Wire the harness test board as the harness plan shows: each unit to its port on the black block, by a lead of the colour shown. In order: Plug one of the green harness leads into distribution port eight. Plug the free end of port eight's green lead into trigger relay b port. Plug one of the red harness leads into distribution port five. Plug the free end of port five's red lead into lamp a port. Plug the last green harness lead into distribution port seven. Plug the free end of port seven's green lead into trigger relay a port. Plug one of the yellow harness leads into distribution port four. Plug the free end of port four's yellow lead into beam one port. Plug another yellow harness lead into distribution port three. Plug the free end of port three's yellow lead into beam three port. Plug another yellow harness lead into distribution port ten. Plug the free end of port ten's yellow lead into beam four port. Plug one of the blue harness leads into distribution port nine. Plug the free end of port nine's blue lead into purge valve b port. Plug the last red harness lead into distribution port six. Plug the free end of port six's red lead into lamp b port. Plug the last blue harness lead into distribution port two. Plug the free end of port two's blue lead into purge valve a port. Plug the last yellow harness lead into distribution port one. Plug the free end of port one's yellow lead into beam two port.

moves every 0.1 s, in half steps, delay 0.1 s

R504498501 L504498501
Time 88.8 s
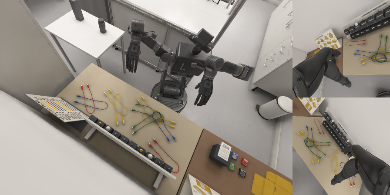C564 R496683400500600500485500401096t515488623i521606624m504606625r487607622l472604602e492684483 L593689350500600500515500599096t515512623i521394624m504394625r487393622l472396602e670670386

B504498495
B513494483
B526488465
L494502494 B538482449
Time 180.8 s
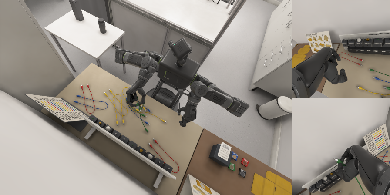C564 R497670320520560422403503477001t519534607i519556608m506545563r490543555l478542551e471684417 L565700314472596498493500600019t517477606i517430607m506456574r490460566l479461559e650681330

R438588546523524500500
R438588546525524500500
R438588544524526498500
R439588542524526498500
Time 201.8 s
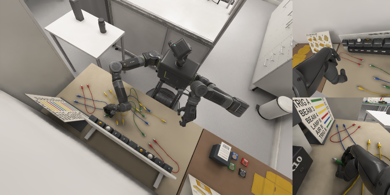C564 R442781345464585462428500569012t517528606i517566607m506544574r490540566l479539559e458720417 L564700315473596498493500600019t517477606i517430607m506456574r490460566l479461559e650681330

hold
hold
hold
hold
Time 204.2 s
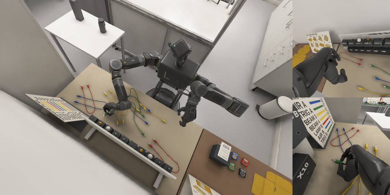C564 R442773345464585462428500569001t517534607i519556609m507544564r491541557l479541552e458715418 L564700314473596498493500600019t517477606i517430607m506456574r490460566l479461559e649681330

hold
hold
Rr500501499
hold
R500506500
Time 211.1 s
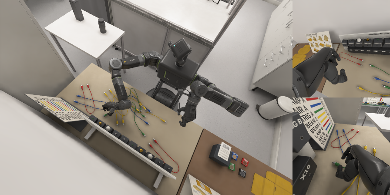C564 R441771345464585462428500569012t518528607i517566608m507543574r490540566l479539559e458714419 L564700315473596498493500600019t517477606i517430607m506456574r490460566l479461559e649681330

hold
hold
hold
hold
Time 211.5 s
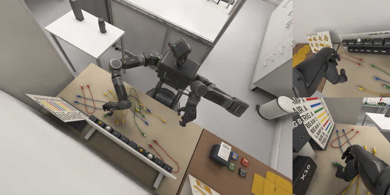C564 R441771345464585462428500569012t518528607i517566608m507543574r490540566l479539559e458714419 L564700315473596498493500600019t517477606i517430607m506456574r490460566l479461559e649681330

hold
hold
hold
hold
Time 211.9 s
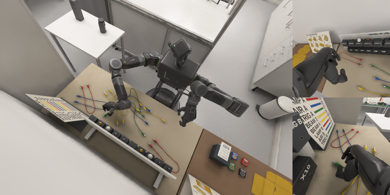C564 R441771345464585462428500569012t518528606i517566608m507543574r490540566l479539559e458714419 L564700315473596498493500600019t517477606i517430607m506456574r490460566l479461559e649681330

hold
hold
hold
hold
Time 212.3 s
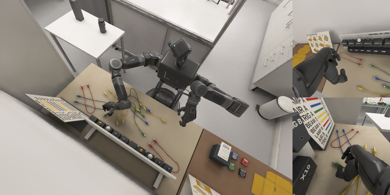C564 R441771345464585462428500569012t518528606i517566608m507543574r490540566l479539559e458714419 L564700315473596498493500600019t517477606i517430607m506456574r490460566l479461559e649681330

hold
hold
hold
hold
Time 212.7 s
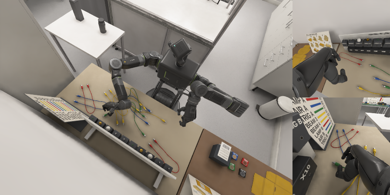C564 R441771345464585462428500569012t518528606i517566608m507543574r490540566l479539559e458714419 L564700315473596498493500600019t517477606i517430607m506456574r490460566l479461559e649681330

hold
hold
hold
hold
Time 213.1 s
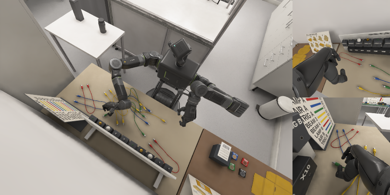C564 R441771345464585462428500569012t518528606i517566608m507543574r490540566l479539559e458714419 L564700315473596498493500600019t517477606i517430607m506456574r490460566l479461559e649681330

hold
hold
hold
hold
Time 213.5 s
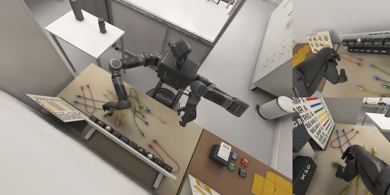C564 R441771345464585462428500569012t518528606i517566608m507543574r490540566l479539559e458714419 L564700315473596498493500600019t517477606i517430607m506456574r490460566l479461559e649681330

hold
hold
hold
hold
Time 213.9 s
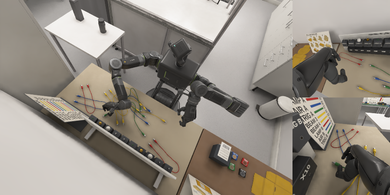C564 R441771345464585462428500569012t518528607i517566608m507543574r490540566l479539559e458714419 L564700315473596498493500600019t517477606i517430607m506456574r490460566l479461559e649681330

hold
hold
hold
hold
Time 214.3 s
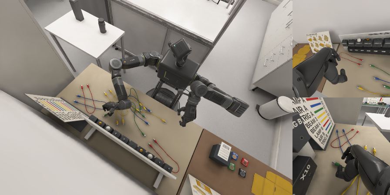C564 R441771345464585462428500569012t518528606i517566608m507543574r490540566l479539559e458714419 L564700315473596498493500600019t517477606i517430607m506456574r490460566l479461559e649681330

hold
hold
hold
hold
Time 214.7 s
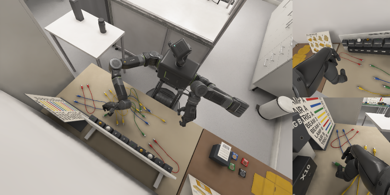C564 R441771345464585462428500569012t518528606i517566608m507543574r490540566l479539559e458714419 L564700315473596498493500600019t517477606i517430607m506456574r490460566l479461559e649681330

hold
hold
R494522498500512500500
R485544495499522502500
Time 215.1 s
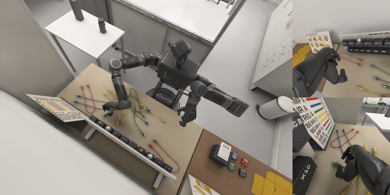C564 R441771345463585462429500570012t518528606i517566608m507543574r490540566l479539559e459715418 L564700315472596498493500600019t517477606i517430607m506456574r490460566l479461559e649681330

R483558494500522500500
R485550495499516502500
R494530498
hold
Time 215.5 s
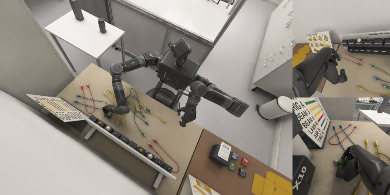C564 R438781344458585467438500578012t518528607i517566608m507543574r490540566l479539559e461721413 L564700314473596498493500600019t517477606i517430607m506456574r490460566l479461559e649681330

hold
hold
R499498502
hold
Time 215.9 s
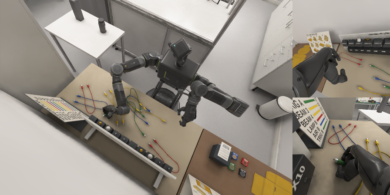C564 R438781344458585467438500578012t518528607i517566608m507543574r490540566l479539559e461721413 L565700315472596498493500600019t517477606i517430607m506456574r490460566l479461559e650681330

hold
R499498502
hold
hold
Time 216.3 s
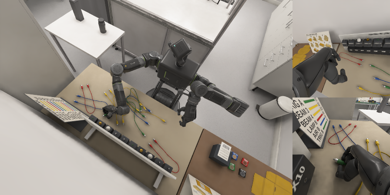C564 R438781344458585467438500578012t518528607i517566608m507543574r490540566l479539559e461721413 L564700315473596498493500600019t517477606i517430607m506456574r490460566l479461559e650681330

hold
hold
hold
Rt500505500i501495500
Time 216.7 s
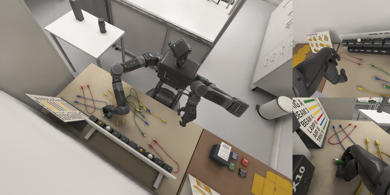C564 R438782344458585467438500578012t518528607i517566608m507543574r490540566l479539559e461721413 L564700315473596498493500600019t517477606i517430607m506456574r490460566l479461559e650681330

hold
Ri501495500
Rt500502500i500495500
Ri500495500
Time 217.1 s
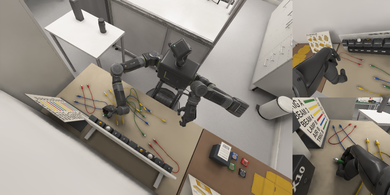C564 R438782344458585467438500578004t518532607i518560608m507543574r490540566l479539559e461721413 L564700315473596498493500600019t517477606i517430607m506456574r490460566l479461559e650681330

Rt500502500i500498500
Rt500504498i501495498
Rt501512493i502488493m500500497r500500497l500500498
Rt502519489i504482488
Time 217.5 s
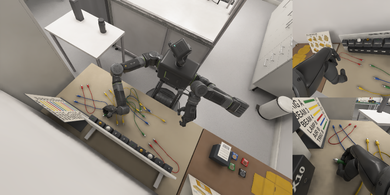C564 R438782344458585467438500578001t517534606i518558608m507543573r490540565l479539559e461721413 L564700315473596498493500600019t517477606i517430607m506456574r490460566l479461559e649681330

Rt502519489i504481488m500500497r500500497l501500497
R500494500m500500497r500500497
R499486502m500500497r500500497l501501498
R499476502t503519489m500500497r500500497l500500498
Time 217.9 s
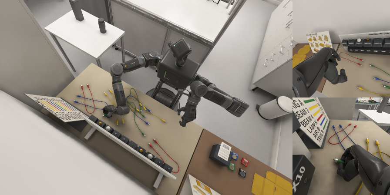C564 R438781344458585467438500578000t517535606i519557608m507543569r490540561l479540556e461720413 L564700315473596498493500600019t517477606i517430607m506456574r490460566l479461559e649681330

R501468503i504481487m500500497r500500497l500500498
R501464503
R501464503m500500497r500501497l500501498
R499472502
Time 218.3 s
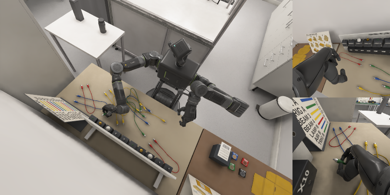C564 R438775344458585467438500578000t518535606i519557608m507544565r491540558l479540553e460718414 L564700315472596498493500600019t517477606i517430607m506456574r490460566l479461559e650681330

R500482500
Rm500501498r499501499l500501499
hold
hold
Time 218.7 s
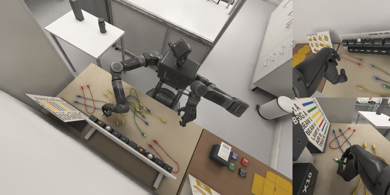C564 R438773344458585467438500578001t518535606i519557608m507544563r490542557l478541552e460717414 L564700315473596498493500600019t517477606i517430607m506456574r490460566l479461559e650681330

Rm500501500r500502499l500500499
hold
R503498503
hold
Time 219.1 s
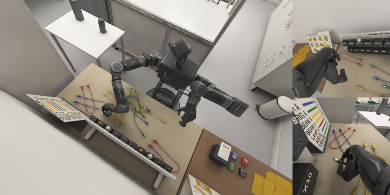C564 R438773344458585467438500578001t518535606i519557608m507545563r490543556l478541551e460717414 L564700315473596498493500600019t517477606i517430607m506456574r490460566l479461559e650681330

hold
hold
hold
hold
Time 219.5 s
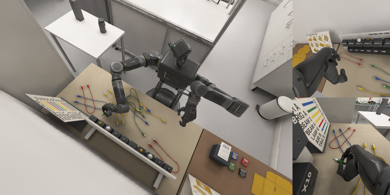C564 R438773344458585467438500578001t518535606i519557608m507545563r490543556l478541551e460717414 L564700315473596498493500600019t517477606i517430607m506456574r490460566l479461559e650681330

hold
hold
hold
hold
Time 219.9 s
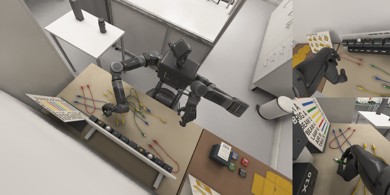C564 R438773344458585467438500578001t518535606i519557608m507545563r490543556l478541551e460717414 L564700315473596498493500600019t517477606i517430607m506456574r490460566l479461559e649681330

R502496501
hold
hold
hold
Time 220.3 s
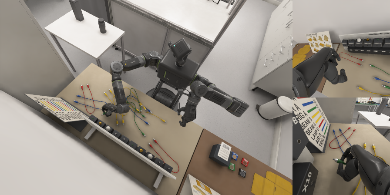C564 R438773344458585467438500578001t518535606i519557608m507545563r490543556l478541551e460717414 L564700315473596498493500600019t517477606i517430607m506456574r490460566l479461559e649681330

hold
R522484503501496496500
R545470505500490494500
R572452506499484491500e506446506
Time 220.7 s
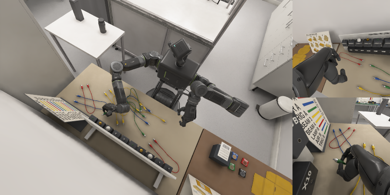C564 R442771344461586466436501577001t518535606i519557608m507545563r490543556l478541551e460715414 L564700314473596498493500600019t517477606i517430607m506456574r490460566l479461559e650681330

R585446504497482490500e513426505
R597444495498480489500e520424496
R600456486499478485500e527438484
R595480463501476485500e529464470
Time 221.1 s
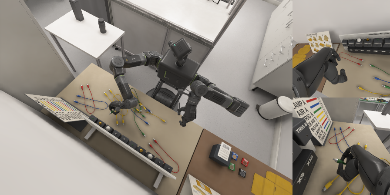C564 R459762343472587460427507567001t518535606i519557608m507545563r490543556l478541551e463702414 L565700315473596498493500600019t517477606i517430607m506456574r490460566l479461559e650681330

R587502443501476485500e533490452
R570526425501478485500e535514440
R551538414500480487500
R515542412499484491500
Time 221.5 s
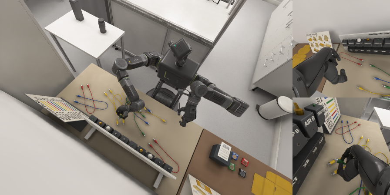C564 R474765330486590458418513556001t518535606i519557608m507545563r490543556l478541551e470702404 L565700314473596498493500600019t517477606i517430607m506456574r490460566l479461559e649681330

R485540421500490494500
R467526436
R469512455498498499500
R481502475
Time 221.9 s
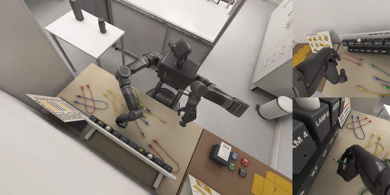C564 R471771316490590458416516553001t518535606i519557608m507545563r490543556l478541551e475708397 L565700314473596498493500600019t517477606i517430607m506456574r490460566l479461559e649681330

R491500490
hold
R497498501
hold
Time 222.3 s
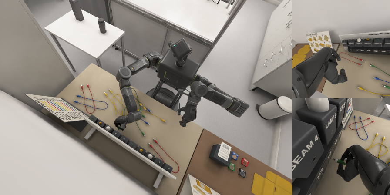C564 R469771315490590457416516552001t518535606i519557608m507545563r490543556l478541551e475709396 L565700315472596498493500600019t517477606i517430607m506456574r490460566l479461559e650681330

hold
hold
hold
hold
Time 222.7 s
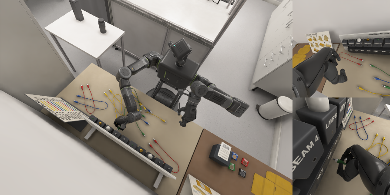C564 R469771315490590457416516552001t518535606i519557608m507545563r490543556l478541551e475709396 L565700314472596498493500600019t517477606i517430607m506456574r490460566l479461559e650681330

hold
hold
hold
hold
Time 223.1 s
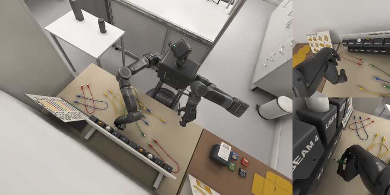C564 R469771315490590457416516552001t518535606i519557608m507545563r490543556l478541551e476709396 L565700314472596498493500600019t517477606i517430607m506456574r490460566l479461559e650681330

hold
hold
hold
hold
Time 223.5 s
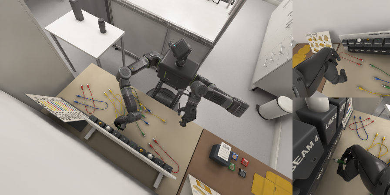C564 R469771315490590457416516552001t518535606i519557608m507545563r490543556l478541551e476709396 L565700314472596498493500600019t517477606i517430607m506456574r490460566l479461559e650681330

hold
hold
hold
hold
